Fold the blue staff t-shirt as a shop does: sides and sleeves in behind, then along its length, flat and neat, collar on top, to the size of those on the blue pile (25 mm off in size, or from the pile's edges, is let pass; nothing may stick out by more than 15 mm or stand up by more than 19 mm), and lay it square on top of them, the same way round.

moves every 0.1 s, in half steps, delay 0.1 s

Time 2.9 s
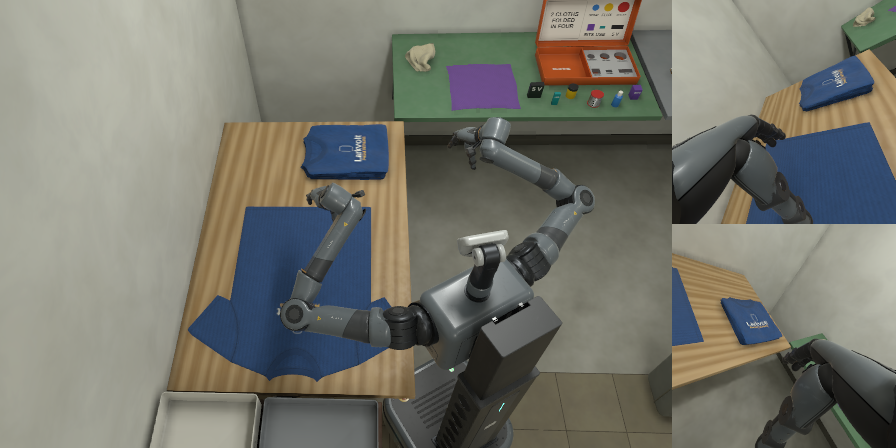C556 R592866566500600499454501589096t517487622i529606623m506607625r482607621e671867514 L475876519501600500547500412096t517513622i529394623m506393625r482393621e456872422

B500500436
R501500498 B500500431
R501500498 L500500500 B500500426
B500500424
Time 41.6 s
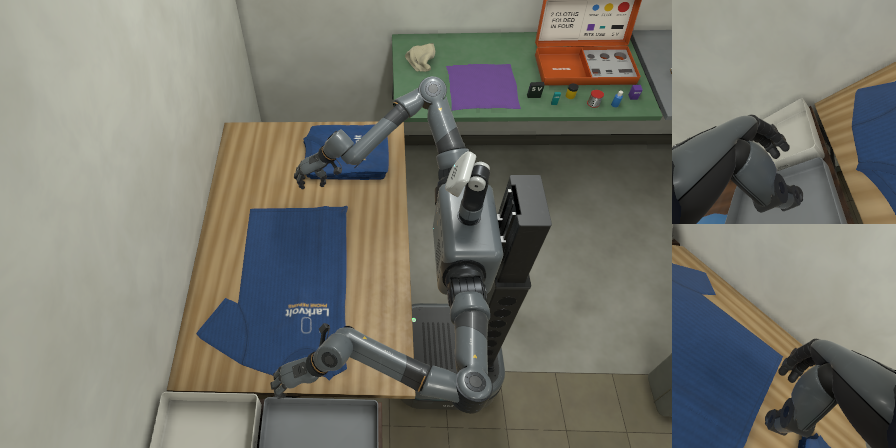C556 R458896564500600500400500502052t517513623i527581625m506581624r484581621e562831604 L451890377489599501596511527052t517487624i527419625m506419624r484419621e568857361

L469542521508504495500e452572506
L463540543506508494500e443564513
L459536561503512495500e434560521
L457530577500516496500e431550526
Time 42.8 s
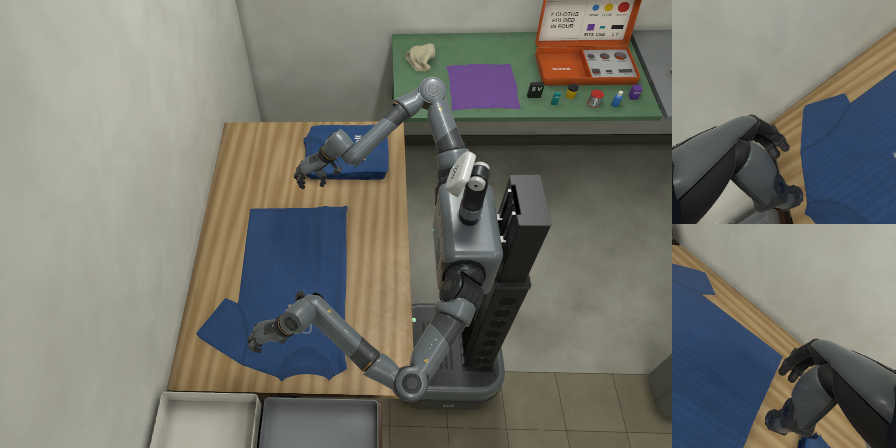C556 R458896564500600500400500502052t517513623i527581625m506581624r484581621e562831605 L431904416500600501600500500052t517487624i527419625m506419624r484419621e532884374

L498498511500502500500
hold
L500500500
L500500500
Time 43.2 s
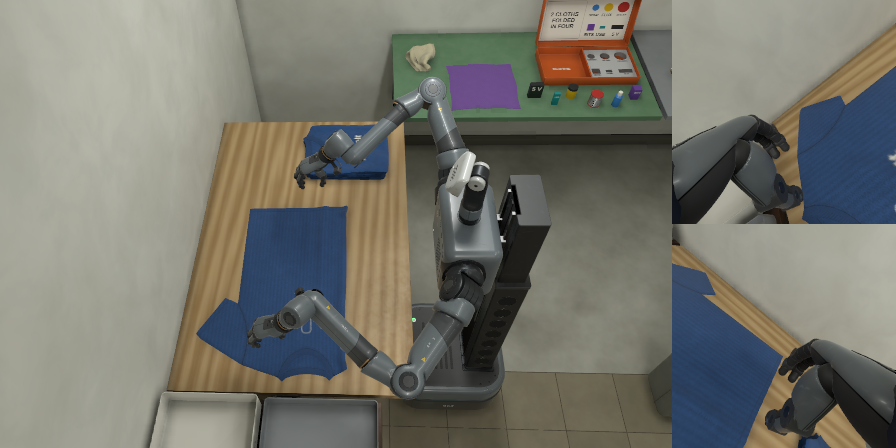C556 R458896564500600500400500502052t517513623i527581625m506581624r484581621e562831605 L430904418500600500600500498052t517487624i527419625m506419624r484419621e530884376

R499500502 L499500502
R500498504
R499494513502502501500
R498488527502506504500
R495480544501508505500
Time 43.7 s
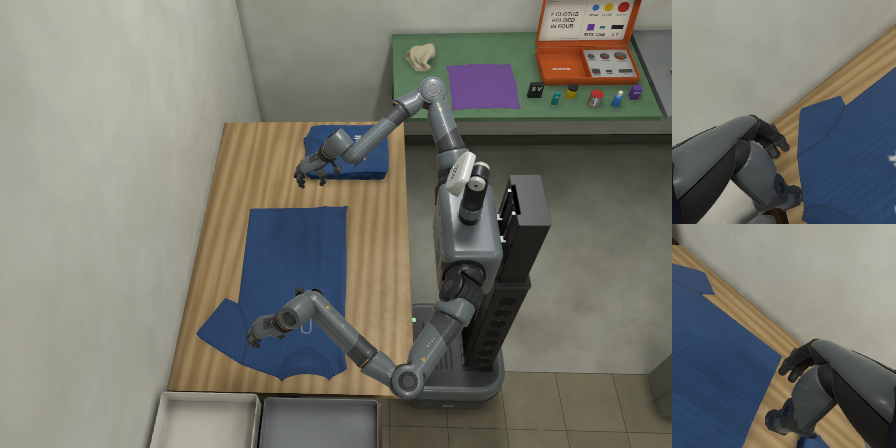C556 R458896565500600501400500503052t517513623i527581625m506581624r484581621e563832605 L430904419500600500600500498052t517487624i527419625m506419624r484419621e530884376

R495474560502510508500e525512513
R496472572502514508500e528516515
R499470579502516508500e528528519
R500474586502518508500
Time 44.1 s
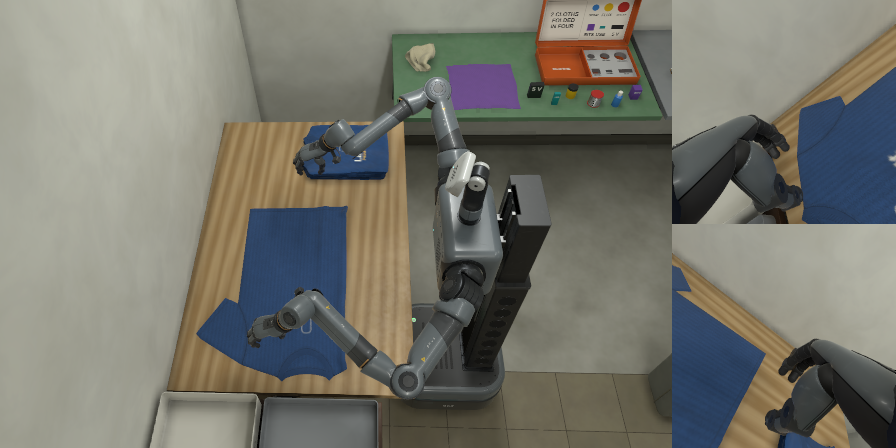C556 R456891577494600502401494510052t517513623i527581625m506581624r484581621e568835608 L430904419500600500600500498052t517487624i527419625m506419624r484419621e530884376

R501480587500518507500
R503488585499518506500e522554522
R501498575497516505500e514566523
R496510561493512503500e502572520
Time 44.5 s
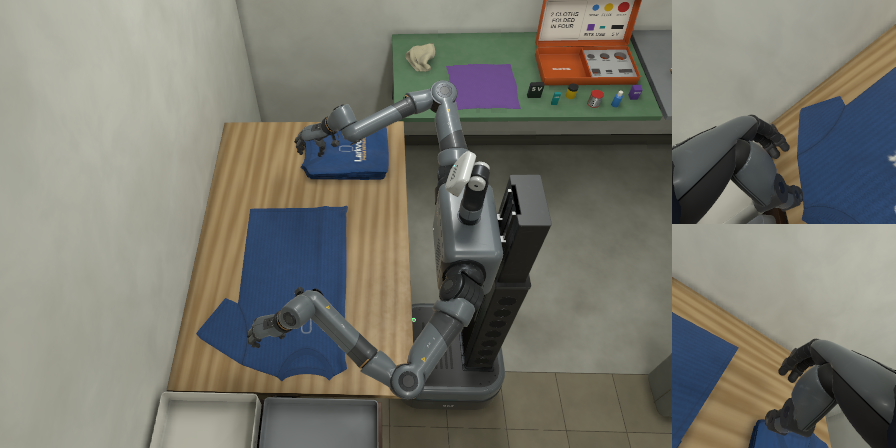C556 R457887596490599503403489524052t517513623i527581625m506581624r484581621e574844613 L430904419500600500600500498052t517487624i527419625m506419624r484419621e530884376

R491526546493510500500e491574515 L501500498
R484532523493506500500e476572509 L501500498
R475538499492500498500e465574505 Le500500500
R467542478493496496500e455572497
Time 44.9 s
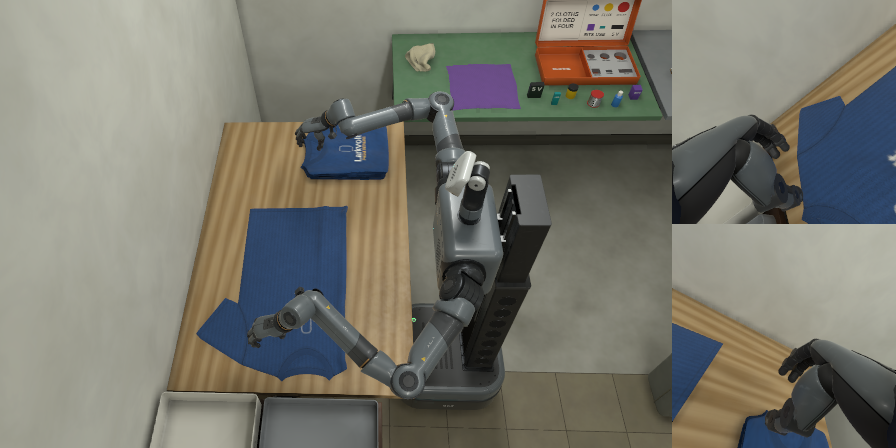C556 R455891606489599498406490531052t517513623i527581625m506581624r484581621e572860616 L430904419500600500600500498052t517487624i527419625m506419624r484419621e530884376

R460542458494492494500e442566491
R456536441497488493500e437556485
R453528427500484493500e429548478
R453520418501482494500e431538475
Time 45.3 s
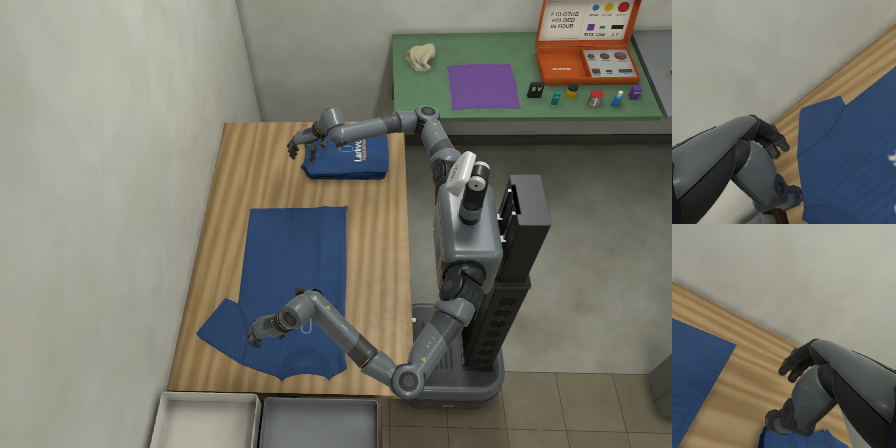C556 R447901597493600493403495526052t517513623i527581625m506581624r484581621e560874614 L430904419500600500600500498052t517487624i527419625m506419624r484419621e530884376

R460514415503482495500e433530472 L500500500
R463508417507484497500e440524471
R469504423505484499500e446514473
R476500432505486499500e454508475
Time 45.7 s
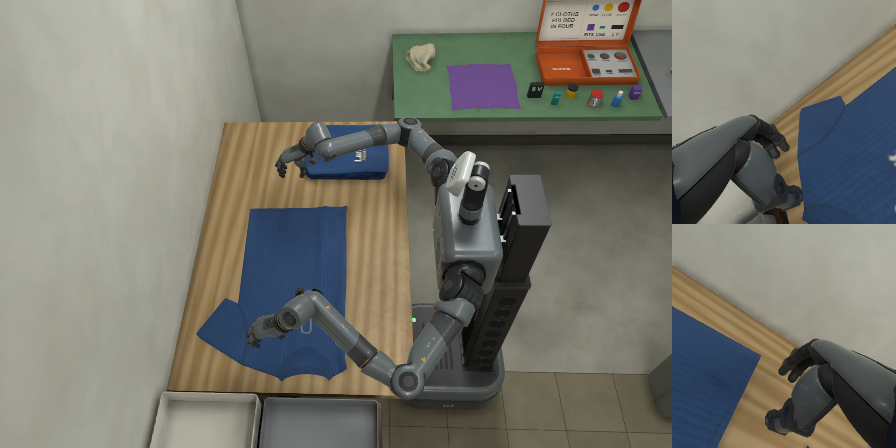C556 R438904579499600496401499513052t517513623i527581625m506581624r484581621e545881608 L430904419500600500600500498052t517487624i527419625m506419624r484419621e530884376

R483496443505488499500e461500479
R488496458504490500500
R492498474
R496500491500498500500
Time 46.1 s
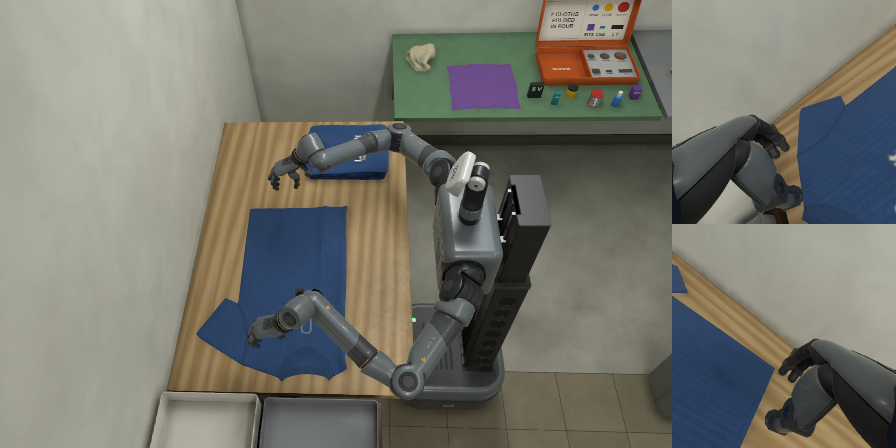C556 R433904566500600500400500503052t517513623i527581625m506581624r484581621e536882603 L430904418500600500600500498052t517487624i527419625m506419624r484419621e530884376

hold
hold
hold
R494518499 L496520500
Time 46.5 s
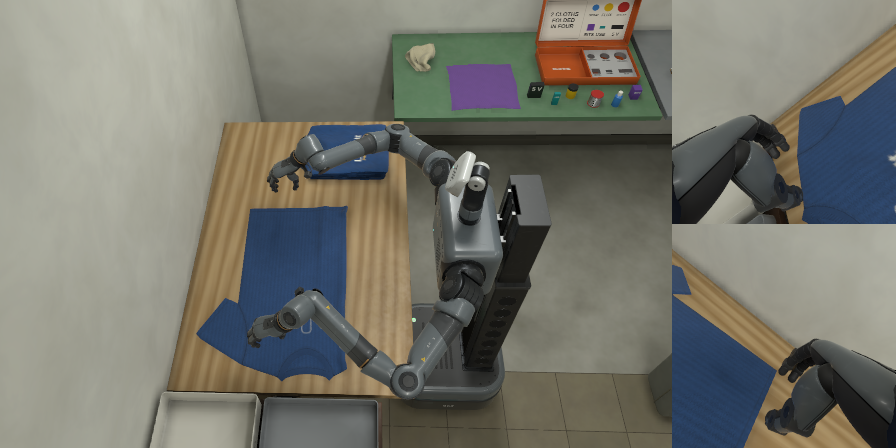C556 R433904565500600500400500502052t517513623i527581625m506581624r484581621e535882603 L430904419500600500600500498052t517487624i527419625m506419624r484419621e530884376

R486538496 L488538500
R480552498 L484552500
R478556498 L481556500
R477560496 L481560500
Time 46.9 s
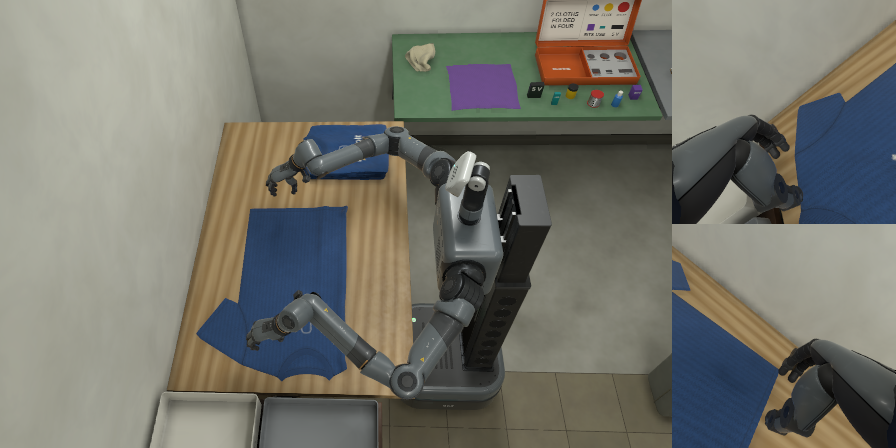C556 R430911565500600500400500502052t517513623i527581625m506581624r484581621e535885601 L428910419500600500600500498052t517487624i527419625m506419624r484419621e530887377

R477562496 L484562500
R477562496 L483562497499500502500
R479562497 L482562499
R479558499 L483556501
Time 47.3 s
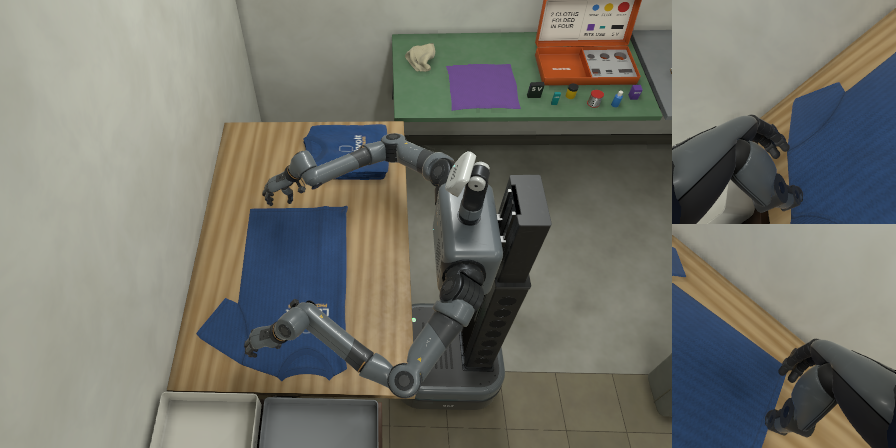C556 R425924564500600500400500502052t517513623i527581625m506581624r484581621e533890598 L424924418500600500600500498052t517487624i527419625m506419624r484419621e529892380

R484554500 L486550501
R487544499 L490544501501500503500
R491538499 L494538499
R494528499501500503500 L497530501
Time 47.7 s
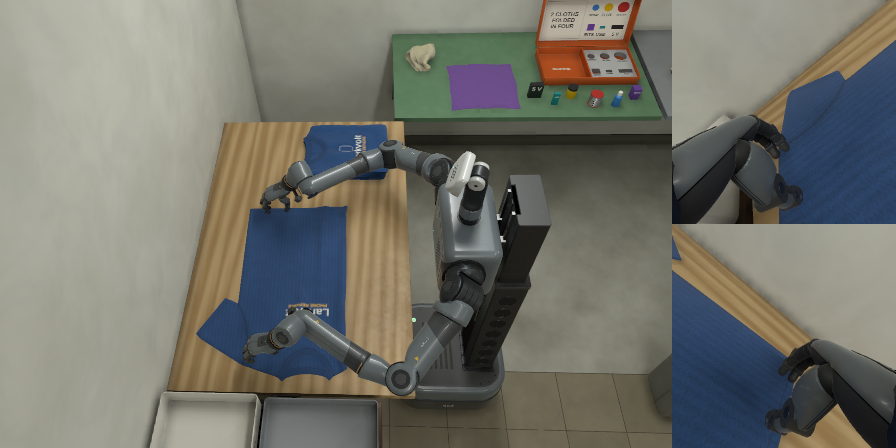C556 R422936563500600500400500502052t517513623i527581625m506581624r484581621e531895594 L421935418499600500600501498052t517487624i527419625m506419624r484419621e529896383

R498522499 L497520501e500500500
R500516500 L500516500e501498498
R502514501 L501514498
R500512500 L500512500
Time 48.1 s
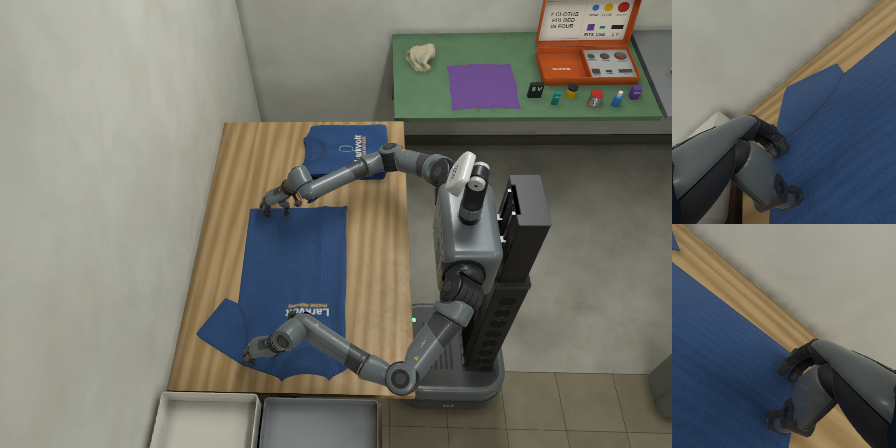C556 R421941563499600500400499502052t517513623i527581625m506581624r484581621e531897593 L420941418499600500600501498052t517487624i527419625m506419624r484419621e529897383

R500510500 L500508500
R500508500 L500506500
L500506500
R500502500
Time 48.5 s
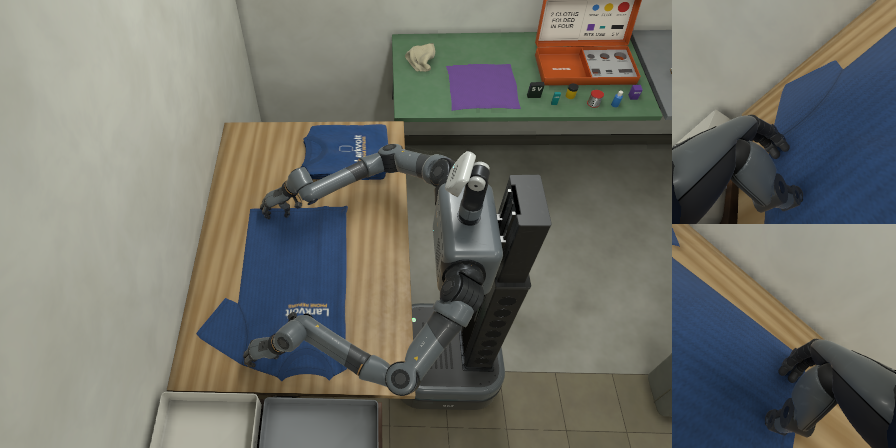C556 R421943563499600500400499502052t517513623i527581625m506581624r484581621e531898592 L420943418499600500600501498052t517487624i527419625m506419624r484419621e529898383

hold
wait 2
R500502500 L500502500
R500504500 L500504500
hold
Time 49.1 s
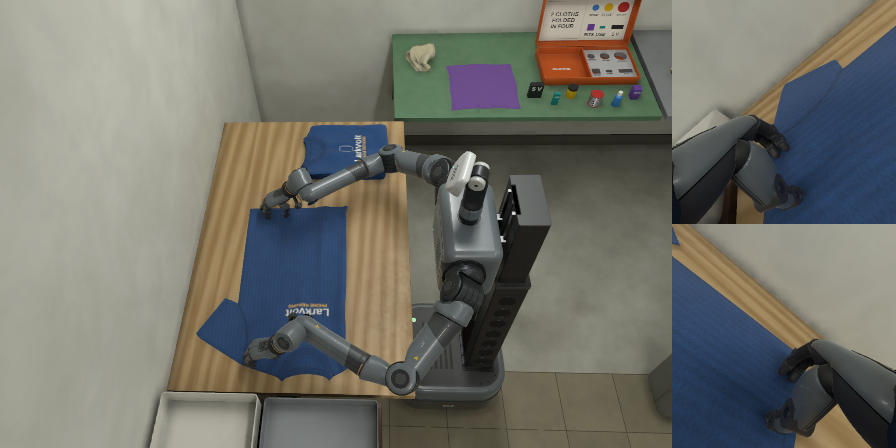C556 R421944563499600500400499502052t517513623i527581625m506581624r484581621e531898592 L420943418499600500600501498052t517487624i527419625m506419624r484419621e529898384

hold
R500502500 L500504500
hold
hold
R501504498
Rt500500501
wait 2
Rt500505500i500495500m500495500r500495500 Lt500495500i500505500m500505500r500505500
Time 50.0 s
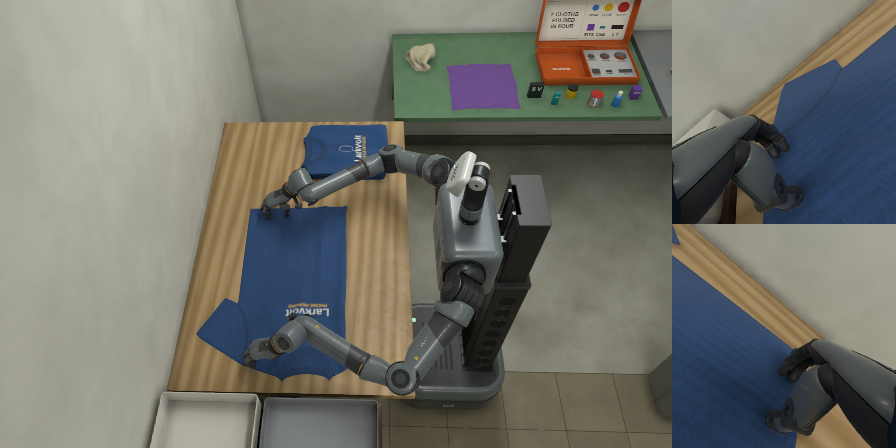C556 R421944563499600500400499502051t516513624i527581625m506581624r484581621e531898592 L420944418499600500600501498052t517487623i527419625m506419624r484419621e529898384

L500504500
R498506499i500495500m500495500r500495500 Li500505500m500505500r500505500
R497506501t501505500i500495500m500495500r500495500 Lt500496500i500505500m500505500r500505500
Ri500495500m500495500r500495500 Lt500496500i500505500m500505500r500505500
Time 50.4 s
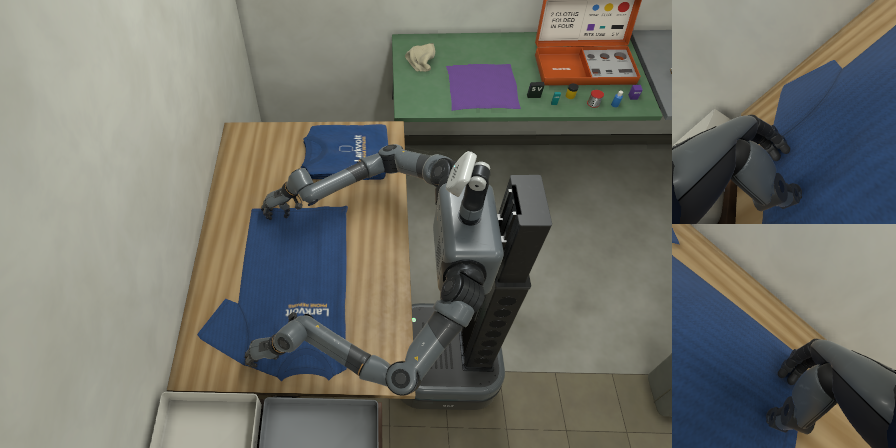C556 R421944563499600500400499502044t516516624i526576625m506576624r485576621e531898592 L421943418499600500600501498044t517484624i526424625m506424624r485424621e529898384

Rt501505500i500495500m500495500r500495500 Lt500496500i499505500m500505500r500505500
Rt500506499i500495500m500495500r500495500 Lt500495500i499505500m500505500r500505500
Ri500495500m500495500r500495500 Lt500495500i499506500m500505500r500505500
Rt500506500i500495500m500495500r500495500 Lt500495500i499506500m500505500r500505500
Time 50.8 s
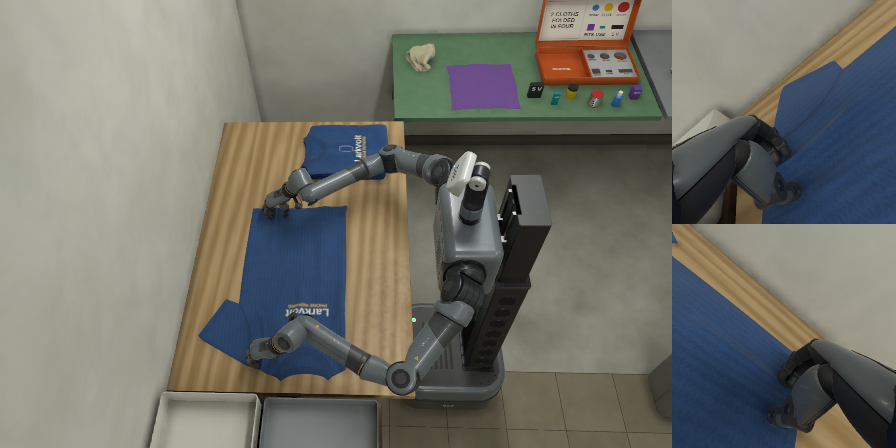C556 R421944563499600500400499502034t517519624i526570625m506570624r485570621e531898592 L421943418499600500600501498035t517481624i526430625m506430624r485430621e529898384

Ri500495500m500495500r500495500 Lt500495500i499506500m500505500r500505500
Rt500505500i500495500m500495500r500495500 Lt500494500i499506500m500505500r500505500
Rt500506500i500495500m500495500r500495500 Lt500494500i499506500m500505500r500505500
Rt500507500i500495500m500495500r500495500 Lt500494499i499507499m500505500r500505500
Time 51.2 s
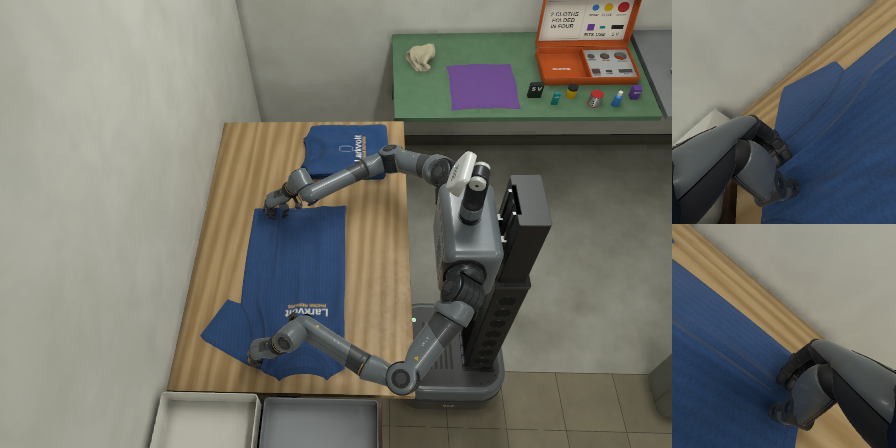C556 R421944563499600500400499502025t516523624i525564625m506564625r486564621e531898592 L421943418499600500600501498024t516477624i525436625m506436624r486436621e529898384

Rt500506500i499495500m500495500r500495500 Lt500493499i499507499m500505500r500505500
Rt500507500i499494500m500495500r500495500 Lt500494500i499506500m500505500r500505500
Rt501507500i499494500m500495500r500495500 Li500505500m500505500r500505500
Rt501508500i499494500m500495500r500495500 Lt500495500i499505500m500505500r500505500
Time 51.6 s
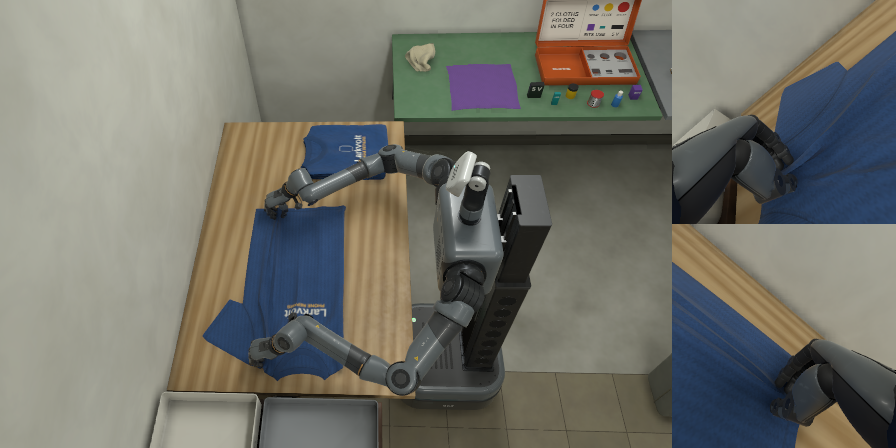C556 R421944563499600500400499502013t516528624i524558625m506558625r486558621e531898592 L420943418499600500600501498012t516471624i524443625m506442625r486442621e529898384

Rt500508499i499493499m500494499r500495500 Lt500494500i499507500m500505500r500505500
Rt500509499i499493499m500494500r500494500 Lt500493500i499506499m500505500r500505500
Rt500509499i499494499m500495500r501494500 Lt500493500i499506499m500505500r500505500
Rt501503499m500495500 Lt501492499m500505500r500505500
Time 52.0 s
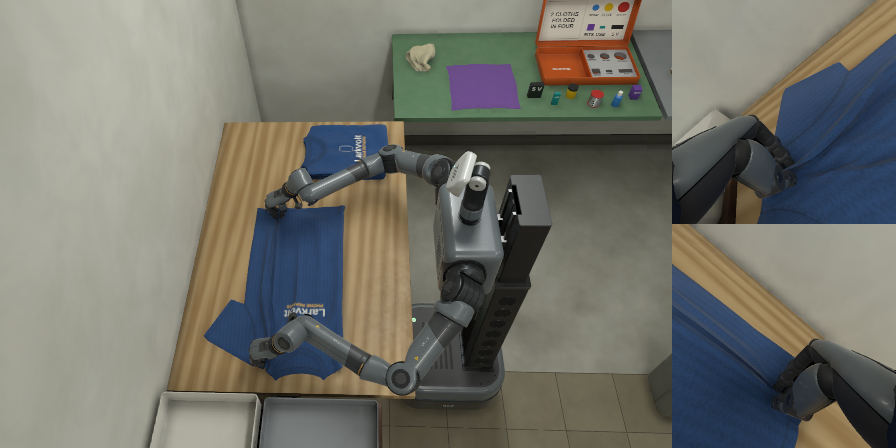C556 R421944563499600500400499502002t516533625i524552625m506552625r487551621e531898592 L421943418499600500600501498003t516467624i524449625m506448625r487448621e529898384

Rt501511497i500495498m500498498 Lt501490498m500503499
Rt502522493i499489496m500494497 Lt502478493i499511496m500506497
Rt504532488i499484493m500492496 Lt504468487i499517492m500509495
Rt504534486i499482492m500491496 Lt504466485i498519491m500510494
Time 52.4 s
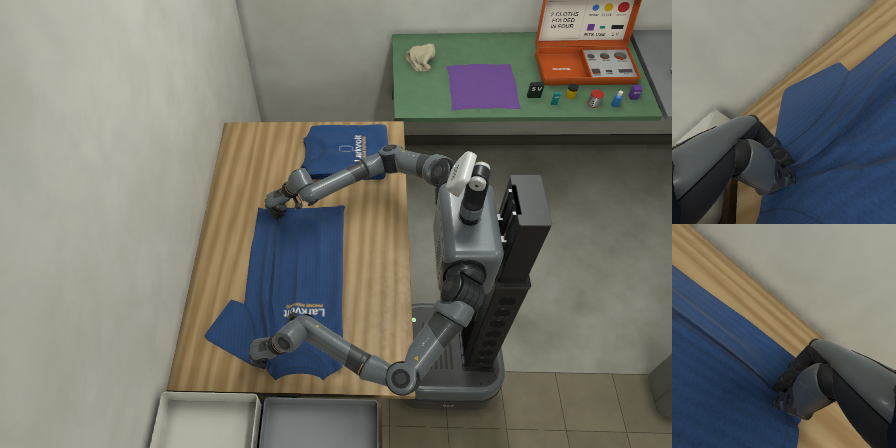C556 R421944563499600500400499502000t516535624i524550625m506550625r487548621e531898592 L421943418499600500600501498001t516466625i524449625m506449625r487452621e529898384

Rm500491495
hold
hold
Ri498482491
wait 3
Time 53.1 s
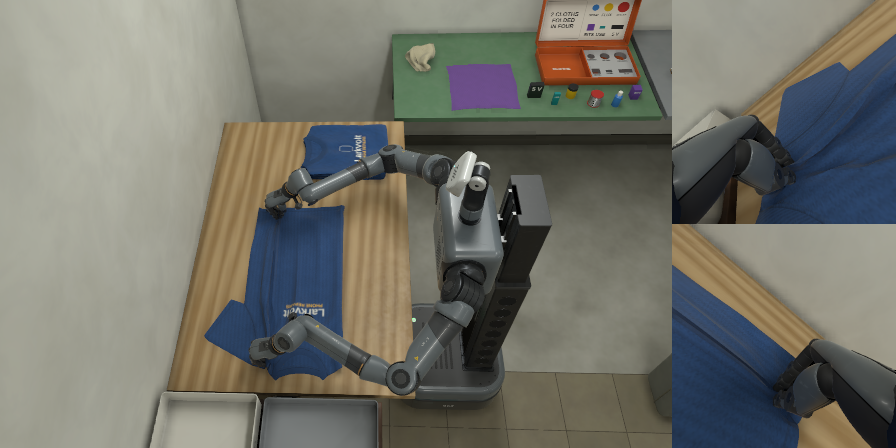C556 R421944563499600500400499502000t516536624i524551625m506551625r487548621e531898592 L421943418499600500600501498000t516465625i524449625m506448625r487452621e529898384

Rm500490495
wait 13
R501494503 L501496498
R502484504 L502484497
R505474503 L505474496501500498500
R507468504501500498500e500480512 L507468497499500497500
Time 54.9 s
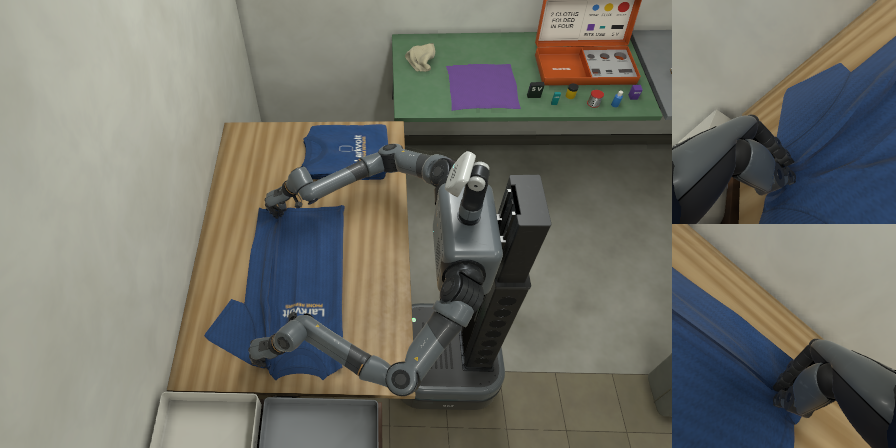C556 R421942563499600500400499502000t516537624i524551625m506551625r487548621e531898593 L421941418499600500600501498000t516465624i524449625m506448625r487452621e529898383

R510466503 L508466498499500497500
R510466503499500497500 L509468496499500497500
R512468503 L512468496499500497500
R515466502499500497500 L514466497500500496500
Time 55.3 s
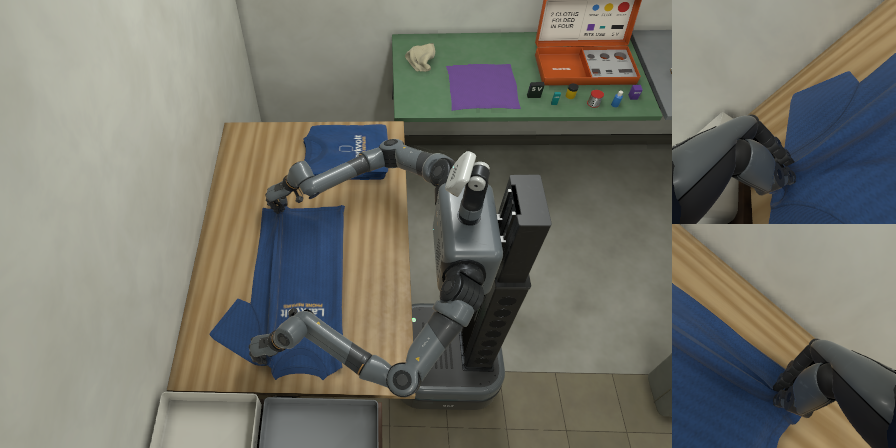C556 R423935564501600500400501502000t516537624i524551625m506551625r487548621e532894595 L423934417501600500600499498000t516465624i524449625m506448625r487452621e529895381

R520466502500500496500 L520466498500500496500
R521466501500500496500 L523466497500500496500
R526466499500500496500 L525466497499500495500
R528464500500500493500 L529466499499500495500
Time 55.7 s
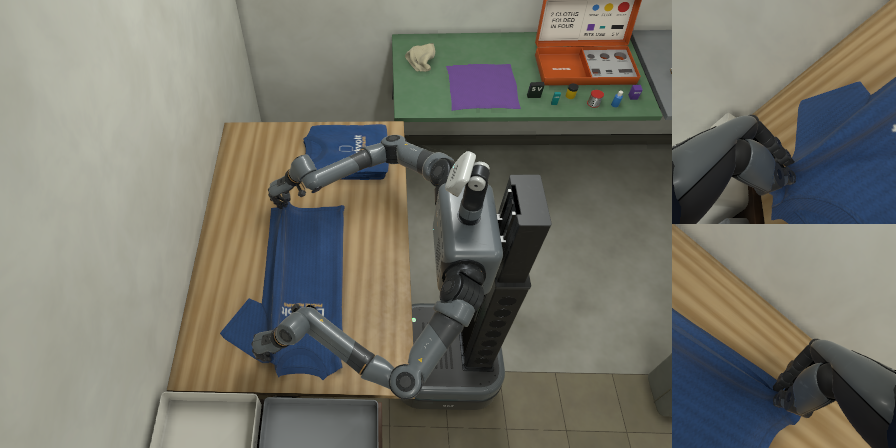C556 R428928564503600500400503502000t516537624i524551625m506551625r487548621e533891598 L427927417504600500600496498000t516465624i524449625m506448625r487452621e531892379

R532466501 L532466501500500496500
R533464499500500496500 L533466499500500496500
R537466497501500494500 L536464498500500493500
R539466498500500493500 L538464499500500493500
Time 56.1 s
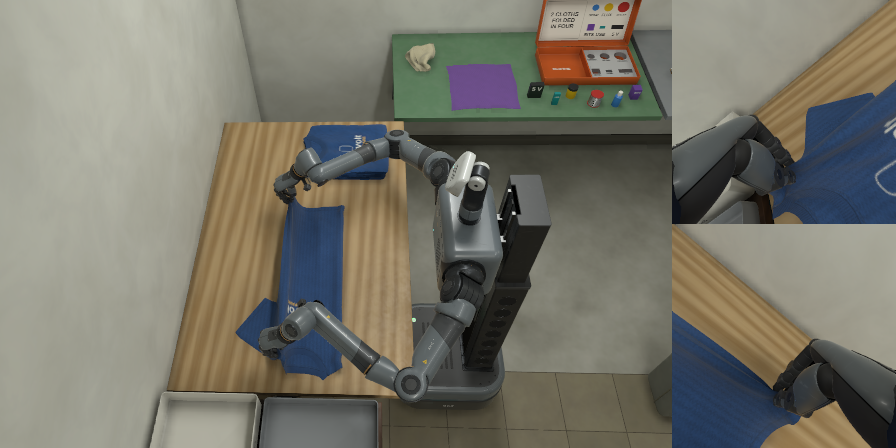C556 R435920564507600500400507502000t516537624i524551625m506551625r487548621e536888601 L434919417507600500600493498000t516465624i524449625m506448625r487452621e533889376

R540468499500500493500 L539466500500502493500
R540466499 L539466500
R538464499500500496500 L539464500500500496500
R538464499500500493500 L539464500500500493500
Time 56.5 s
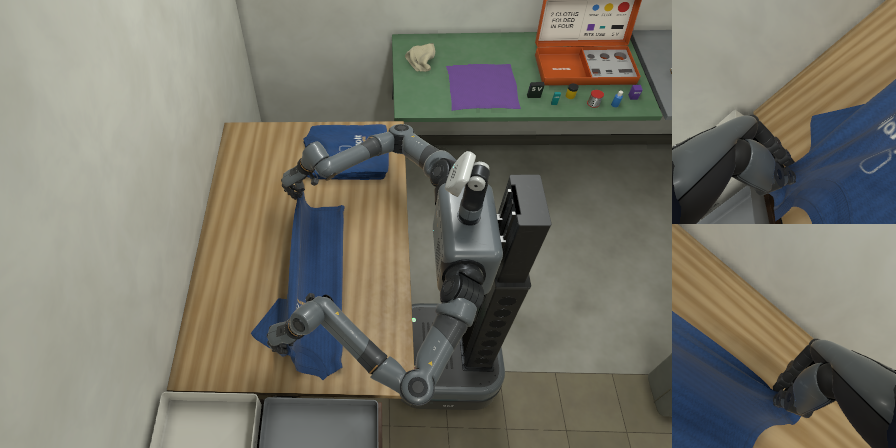C556 R443913563511599500401511502000t516537624i524551625m506551625r487548621e540885604 L442912417511599499599489498000t516465625i524449625m506448625r487452621e537885372

R538466499500500493500 L538466499500500493500
R536466498500500493500e513476513 L535466500500500493500
R536466498500498493500 L536466498500500493500
R535466500500498493500 L536464498500500493500
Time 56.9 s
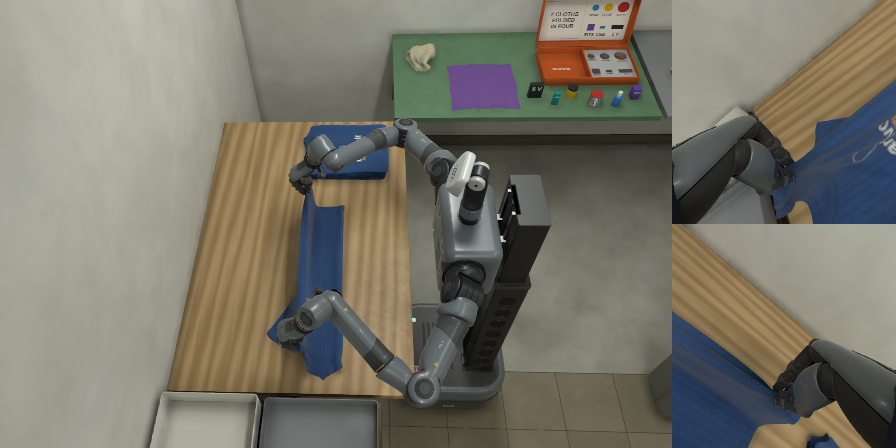C556 R451905563516599500401516502000t516537624i524551625m506551625r487548621e543880607 L451904417516599499599484498000t516465625i524449625m506448625r487452621e540881370

R535468500500500493500 L536466498500500493500
R536468498501500494500 L535466500500500493500e514474488
R535468500501500494500 L534468497e512478491
R535468500499500495500 L534468497499500495500e511484493
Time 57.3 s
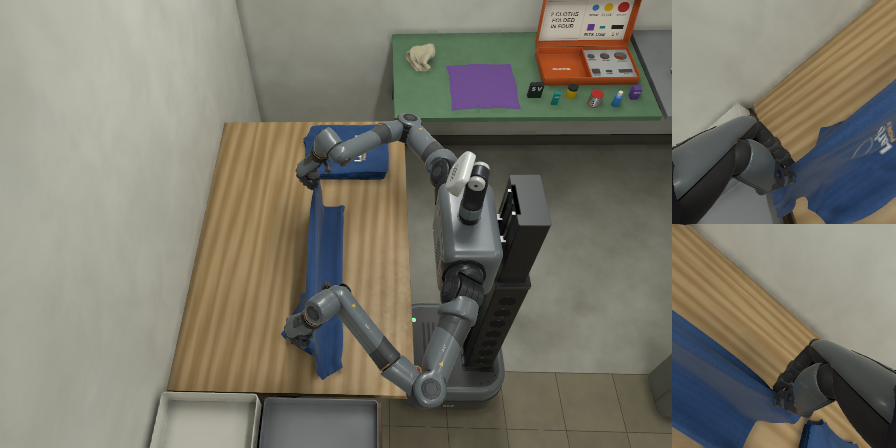C556 R459898563520598500402520502000t516537624i524551625m506551625r487548621e545876609 L459897417520598499598480498000t516465625i524449625m506448625r487452621e542877367

R535470500499500495500 L535472500500500493500e511484493
R533472499501500494500 L533472499500500493500
R533474499501500494500 L533472499
R532474498499500495500 L532474498500500496500
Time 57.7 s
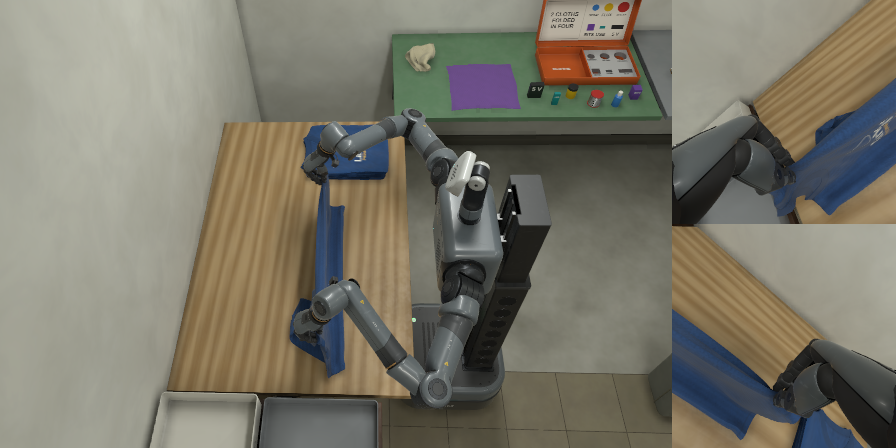C556 R467891563524597500403524502000t516537624i524551625m506551625r487548621e548872611 L466890417524597499597476498000t516465625i524449625m506448625r487452621e545873366

R532476501499500495500 L532476498500500493500
R529476501500500496500 L529476499
R528478500500500496500 L529476499500500496500e516474493
R526478499500500496500 L526480499500500496500e522460490
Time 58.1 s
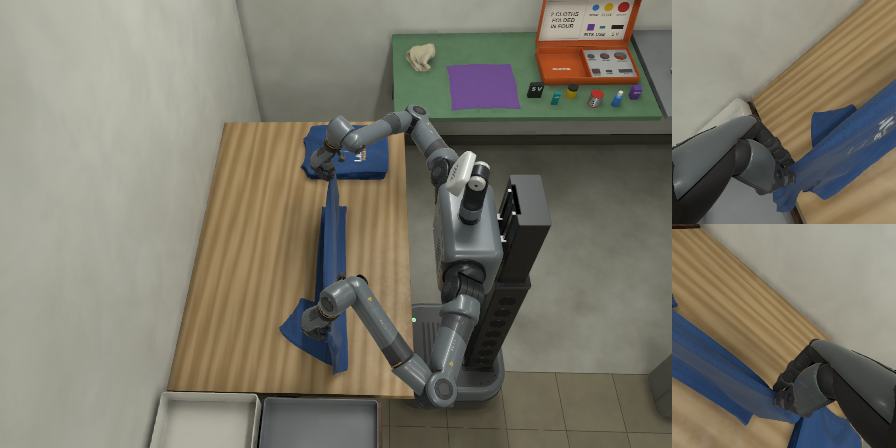C556 R473886563527596500404527502000t516537624i524551625m506551625r487548621e551869612 L473885417527596499596473498000t516465625i524449625m506448625r487452621e547870364

R526480499500500496500 L524480498500500496500e520466493
R523482500500500496500e513474505 L524482498500500496500e514480497
R521486501500500496500e519468504 L522484499e514482497
R517486499e519468504 L517486499499500497500e513476498
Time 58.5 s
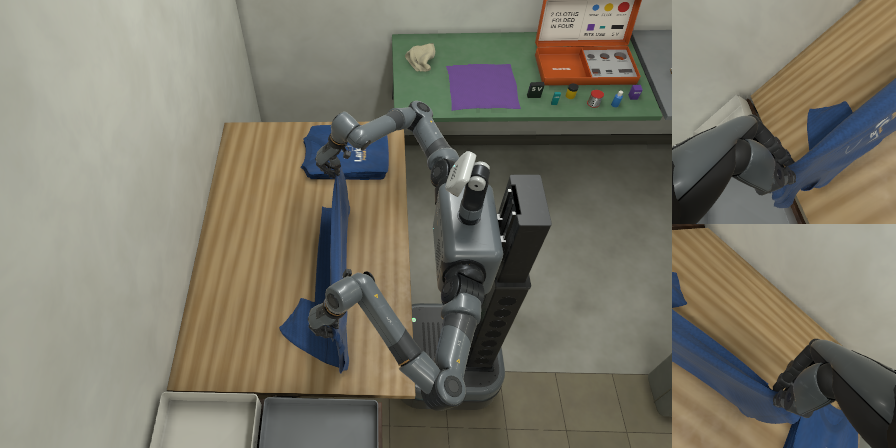C556 R479882563530595500405530502000t516537624i524551625m506551625r487548621e554866613 L478881417530595499595470498000t516465624i524449625m506449625r487452621e552864363

R512492500499500497500e511482502 L512492500e507482500
hold
hold
hold
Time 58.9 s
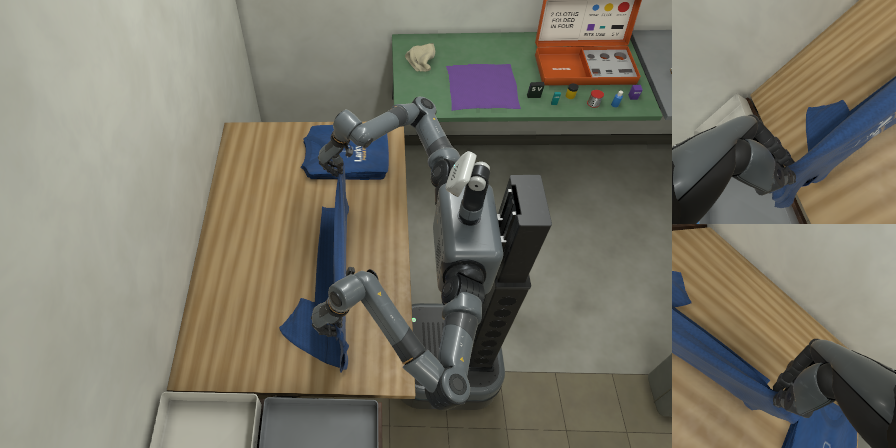C556 R481881563531595500405531502000t516537624i524551625m506551625r487548621e556862614 L480880417531595499595469498000t516465624i524449625m506449625r487452621e554861363

hold
L501500498
R500498500
R500496500
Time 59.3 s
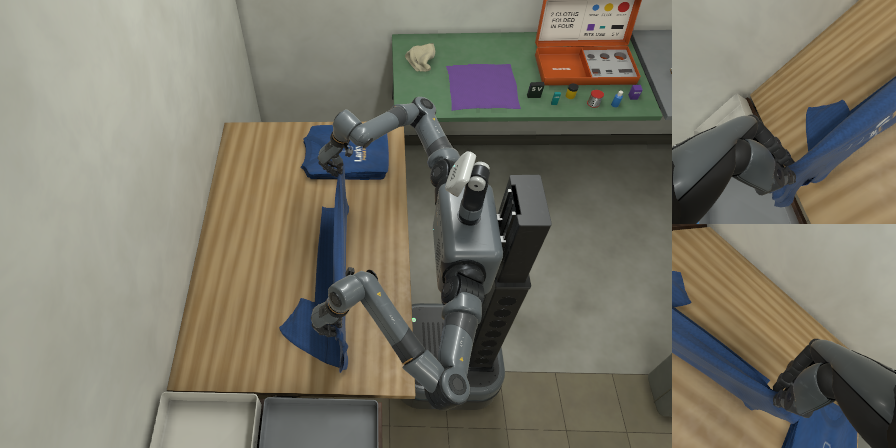C556 R481881563531595500405531502000t516537624i524551625m506551625r487548621e556862614 L480880416531595499595469498000t516465624i524449625m506449625r487452621e554861363

hold
hold
R502500501
hold
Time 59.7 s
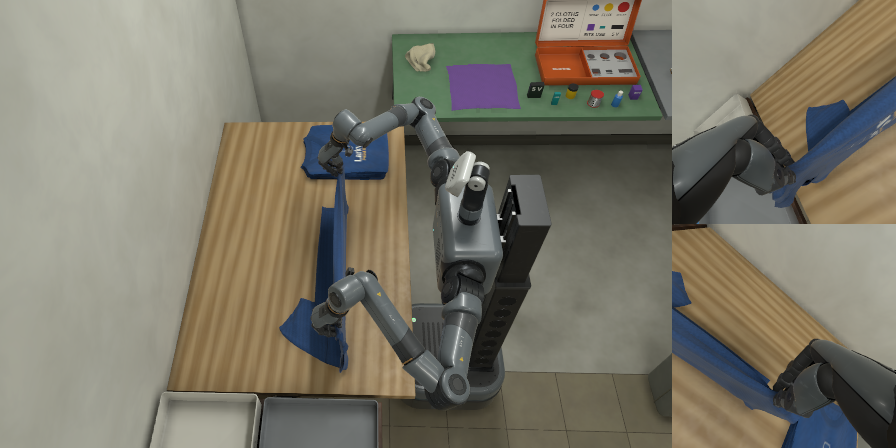C556 R481880562531595500405531502000t516537624i524551625m506551625r487548621e556862614 L480880416531595499595469498000t516465624i524449625m506449625r487452621e554861363

hold
hold
hold
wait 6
R510500499 L507500500
